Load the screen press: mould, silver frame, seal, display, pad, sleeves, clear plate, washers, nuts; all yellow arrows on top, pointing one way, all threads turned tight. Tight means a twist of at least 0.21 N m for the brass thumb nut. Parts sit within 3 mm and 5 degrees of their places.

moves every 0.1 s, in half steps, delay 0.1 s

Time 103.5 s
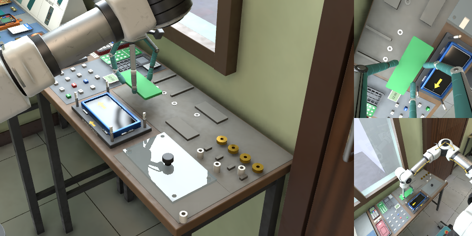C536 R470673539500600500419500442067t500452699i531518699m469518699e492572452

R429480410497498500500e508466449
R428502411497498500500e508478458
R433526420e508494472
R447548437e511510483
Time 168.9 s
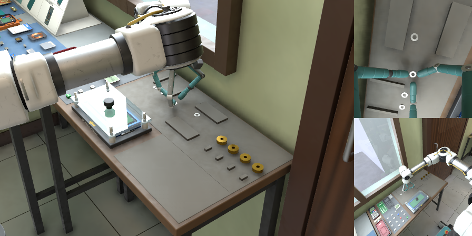C536 R500694540500600500406500465022t500483668i515509667m485509667e498595452

R497520500
R499514501
R497508500
hold
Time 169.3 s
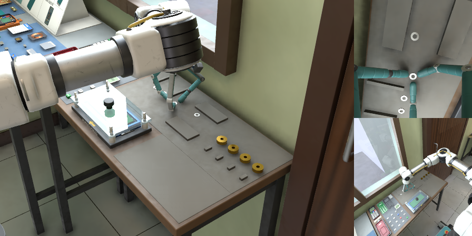C536 R500697540500600500406500465021t500483667i515509667m485509667e498597452

hold
Rt500503500i498499500m502499500
Rt500505500i496498500m504497500
hold
Rt500504500i496498500m504497500
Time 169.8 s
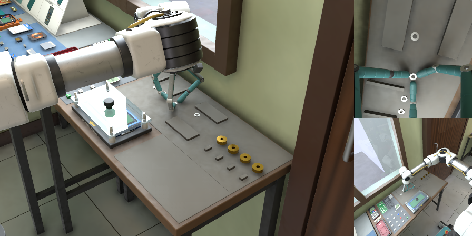C536 R500697540500600500406500465014t500487667i512507667m489507667e498597452

Rt500504500i496497500m504498500
Rt500504500i496497500m504498500
Rt500504501i500499500m500501500
Rt500501500i498499499m502499499
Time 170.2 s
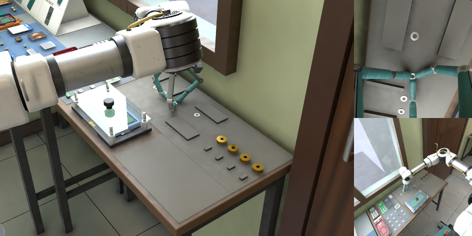C536 R500697540500600500406500465009t500490667i510506668m491506668e498597452

Rt500503498i495497497m505497497
Ri494497496m506496496
hold
hold
R497492500i494498497m505497497
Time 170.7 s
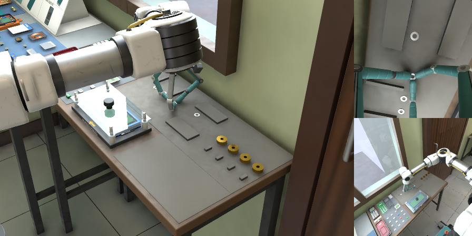C536 R500697540500600500406500465009t500490667i510505668m490506667e498597452

R492482500
R472458497i495498498
R445438493t500502499i496498498m504498498e499458490
R405432490501500499500e497448489
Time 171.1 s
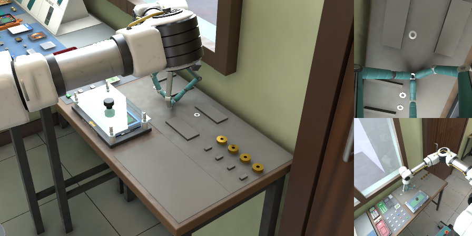C536 R497693539500600500406500465009t500490667i510506668m490505668e498594451

R373438486e493446496
R347454483e489454506
R336464481
R332470479
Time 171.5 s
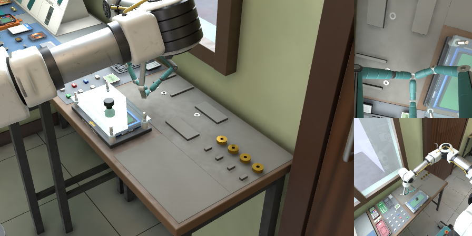C536 R475684537501600501406501465009t500490667i510506668m490505668e496585451

R329472479e476472535
R330474481e472474543
R334476479e465470550
R353482481
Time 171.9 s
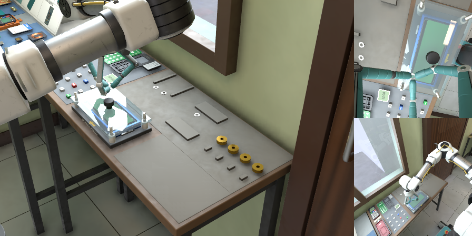C536 R448680534501600501406501465009t500490667i510506668m490505668e492580458

R378490483
R417502490
R452510494
R476512499
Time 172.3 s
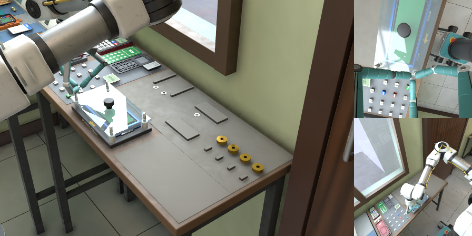C536 R433680532501600500406501465009t500490667i510506668m490505668e487578464

hold
R494502500
hold
hold
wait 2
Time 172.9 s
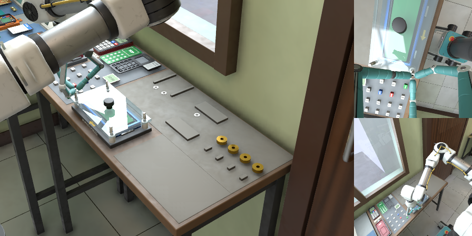C536 R431681532500600500406500465009t500490667i510506668m490505668e487579465

R500500500
hold
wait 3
R497502500
R497506500500498500500
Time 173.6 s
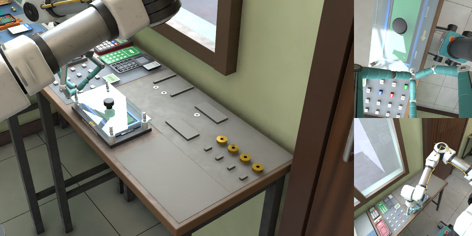C536 R432681532500600500406500465009t500490667i510506668m490505668e487579465

R497508500
R497508500
R497508500
R497508500
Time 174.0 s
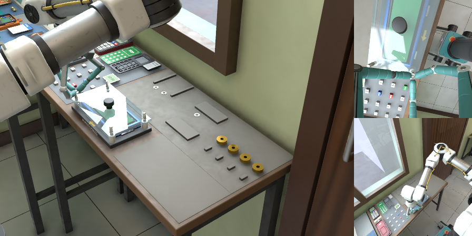C536 R432683532500600500407500464009t500490667i510506668m490505667e487580465

R497508500
Rt500503498
hold
hold
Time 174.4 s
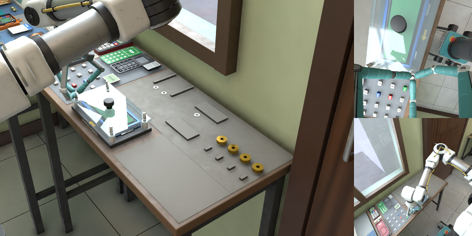C536 R432684532500600500407500464009t500490667i510506668m490505668e487581465

hold
R499506501
R497512500
R497516500
R497514500t500502499i497499499m503498499
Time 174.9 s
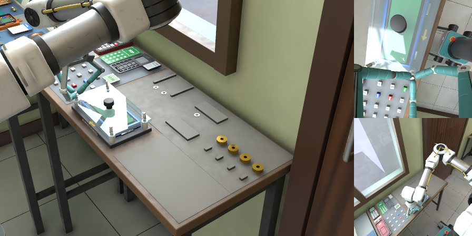C536 R432685532500600500407500464009t500490667i510506668m490506668e488582466

Rt500501500i499500500m501499500
R499504501t500499500i501500500m499500500
Rt500498500i501501500m499501500
Rt500497500i502501500m498501500
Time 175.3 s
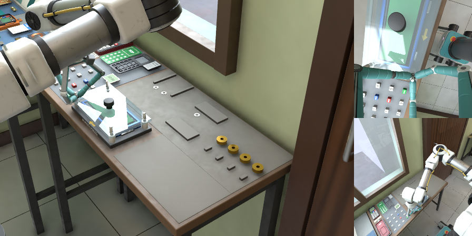C536 R432687532500600500407500464009t500489667i510506668m490505668e488583466

Rt500495500i504503500m496503500
Rt500495501i505502500m496503500
hold
hold
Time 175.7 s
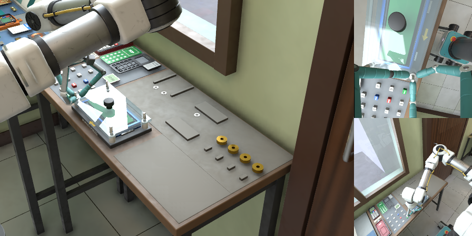C536 R432687532500600500407500464020t500484667i514508668m486508668e488583466

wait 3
R497490500
R500476503
R516452510500496500500e499476490
R534432520499492499500e503466480
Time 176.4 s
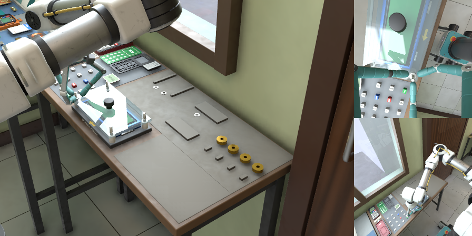C536 R432685532500600500407500464022t500483668i515509668m485509668e488581465

R564434535499486499500e507478479
R589448549500482500500e510490479
R608480559499478501500
R620504566500476500500
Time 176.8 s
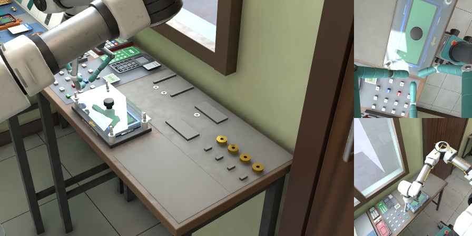C536 R443675538500600500410500457022t500483668i515509668m485509668e489579462

R625522568500474500500
R627530570501474499500e504550516
R633538573500474497500e496554527
R636550576500476497500e487560538
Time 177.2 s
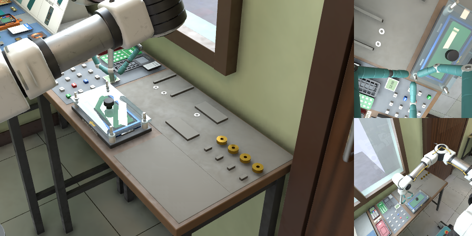C536 R463679549499600500417499445022t500483668i515509668m485509668e490586464

R626566572501480499500e482570547
R605578562501484499500e478574545
R569570541
R537552523
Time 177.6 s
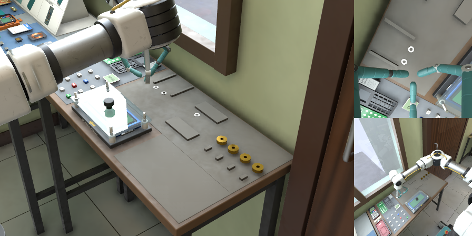C536 R482689560499600499423499436022t500483668i515509668m485509668e487597471

hold
R503512503501498499500
hold
hold
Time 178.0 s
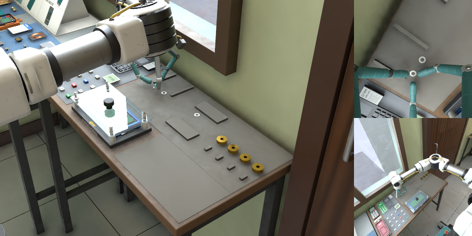C536 R486694562500600500424500435022t500483668i515509668m485509668e486600472

hold
hold
R497506500
R499514499500500497500
R499516499
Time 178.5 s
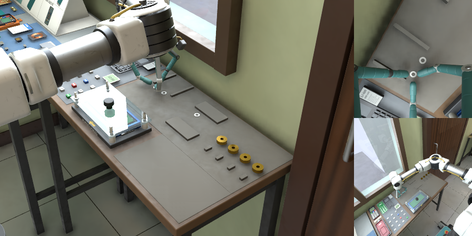C536 R486696562500600500424500435022t500483668i515509668m485509668e486601472

R499512499
R497506500500500500500
hold
hold
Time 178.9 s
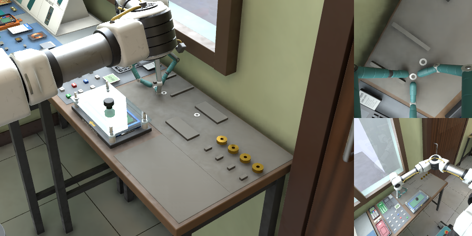C536 R486697561500600500424500435022t500483668i515509668m485509668e486602472

Rt500503500i497499500m503498500
Rt500505500i495497499m505497499
Rt500505500i495497500
Rt500505500i496497500m505497500
Rt500505500i496498500m504497500
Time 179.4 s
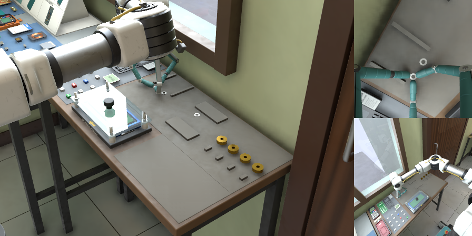C536 R486697562500600500424500435011t500488667i511506668m490506667e486602472

Rt500505500i495498500m504497500
Rt500501500i498499499m501499499
Rt500503498i495497497m505497497
Rt500504497i494497496m506496496
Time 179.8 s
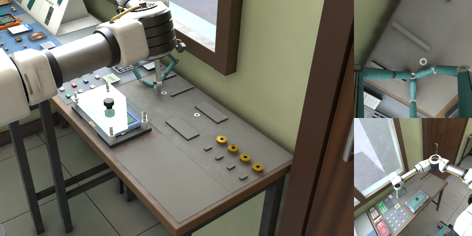C536 R486697562500600500424500435009t500490667i510505668m491506668e486602472

hold
hold
R497492497m506497496
R494482489
R484470465
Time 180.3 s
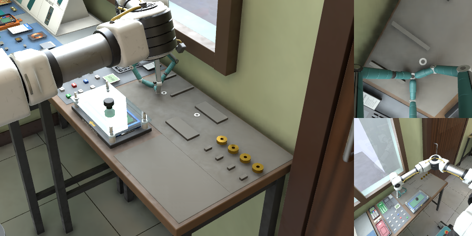C536 R486697561500600500424500435009t500490667i510506668m490505668e487601471

R473462434e537456443
R457456395
R447452366
R440450345
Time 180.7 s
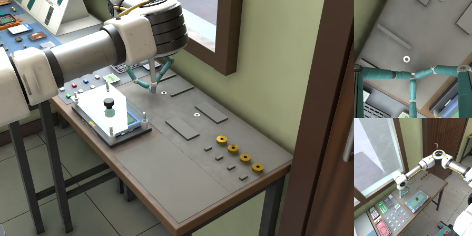C536 R481690547501600500424501435009t500490667i510506668m490505668e494593459

R437448336e548444370
R434448333e538444368
R434448333e528446370
R433450335
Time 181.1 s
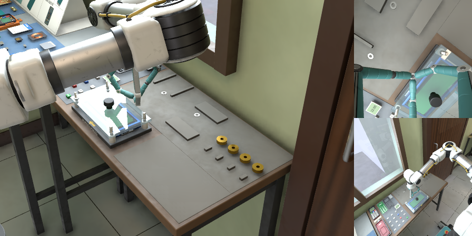C536 R471682521501600501424501435009t500490667i510506668m490505668e501584438

R437456342
R444476363
R456498391
R470516431
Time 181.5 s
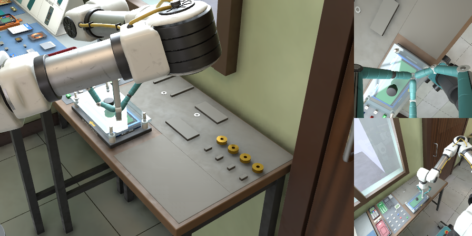C536 R462678498501600501424501435009t500490667i510506668m490505668e503580420

R483520463
R490516484
hold
hold
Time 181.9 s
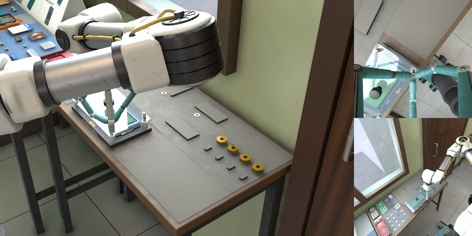C536 R460681493500600500424500435009t500490667i510506668m490505668e504582417

Ri495496496m506498497
hold
hold
R499502501e499498499
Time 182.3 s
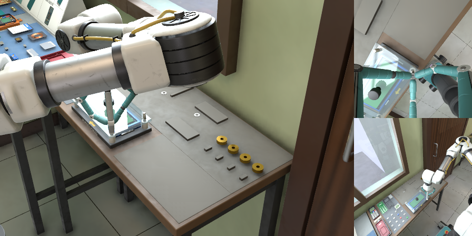C536 R460681493500600500424500435009t500490667i510505668m491506668e504582417

R499506501t500502499i496497498m505498498
R497508503
R497510503
R499510501
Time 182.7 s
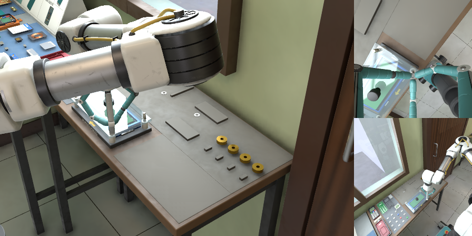C536 R460682493500600500424500435009t500490667i510505668m491505668e504582418

R499508501
R497506500
Rt500504498i495497498m505498498
Ri495497498m505498498
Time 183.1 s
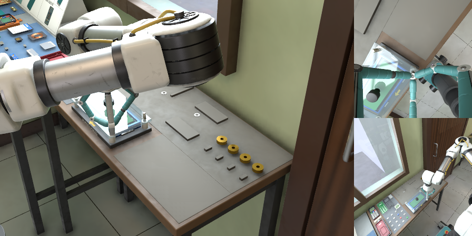C536 R460683493500600500424500435009t500489667i510505667m491505667e504582418

Rt500504497i494497498
hold
hold
R499500501
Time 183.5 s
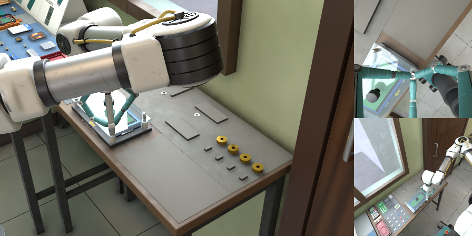C536 R460683493500600500424500435009t500489667i510505667m491505667e504582418

R499494501
R499490501
R497486500
Rt500503498i497498498m504498498
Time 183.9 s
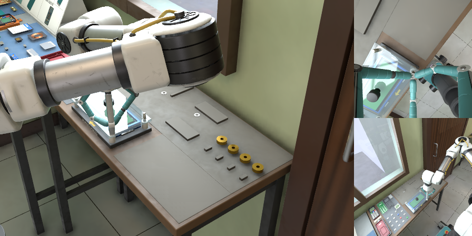C536 R460682493500600500424500435009t500490667i510505668m491506668e504582418

Rt500503499
hold
Ri496498498
hold
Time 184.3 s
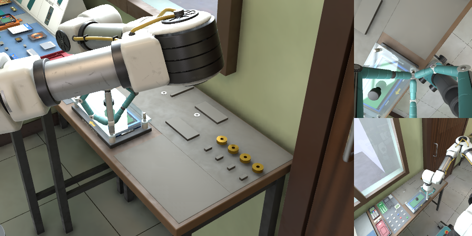C536 R460681493500600500424500435009t500490667i510505668m491506668e504581417

hold
R499500501
R500502500
R500506500
R497508500
R497510500
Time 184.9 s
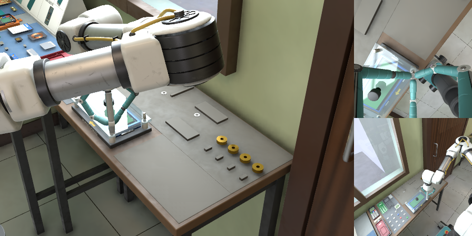C536 R461682493500600500424500435009t500490667i510505668m491506668e504582417

R497508500
R497506500t500504498
Ri495497498m505497498
hold
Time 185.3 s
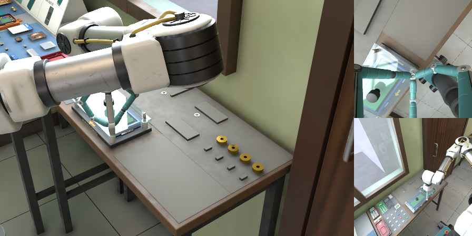C536 R460683493500600500424500435009t500490667i510505667m491506667e504582417

hold
R499500501t500505497
R497494500
R497490500
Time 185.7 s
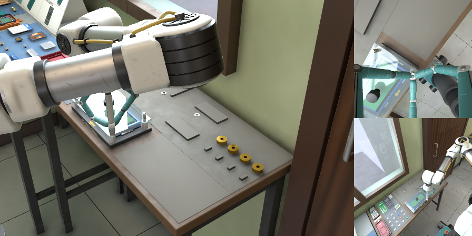C536 R460683493500600500424500435009t500490667i510505667m491506667e504582417

R497486500
hold
hold
hold
